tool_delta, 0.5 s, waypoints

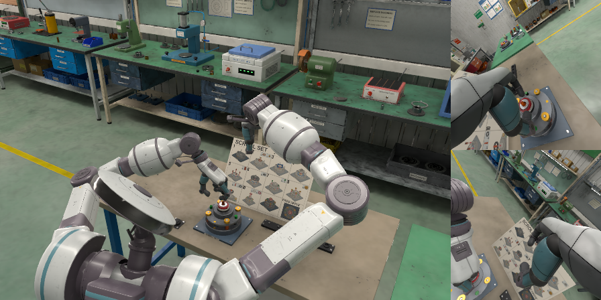R 90 747 1320, 0 100 0, -1 0 100, 30, tips 24 24 134, 25 93 136, 9 54 93. L -44 950 1261, 1 100 1, -90 1 43, 25, tips 24 -26 134, 25 -89 135, 9 -54 89. Base. Camera 1104, 0 50 87, 100 0 0

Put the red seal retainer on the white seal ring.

R501500500500500500501t500500500i500500500m500500500 L534561464500500468501t500500500i500500500m500500504 B500500500
